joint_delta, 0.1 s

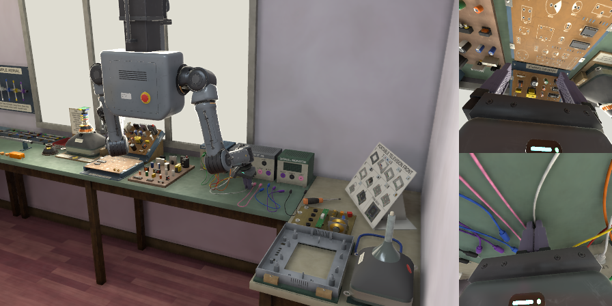R joints -16 17 5 100 -31 -63 44, 384 -340 17, 29 -5 -95, 18 98 0, 6. L joints -5 -10 33 124 53 -100 -87, 337 439 184, 39 -1 -92, 2 100 0, 94. Torso joints 529. Base. Camera -1500 -1006 887, 87 36 -33, 38 -92 0

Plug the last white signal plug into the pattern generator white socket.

R501500500500500500500494 B500500500
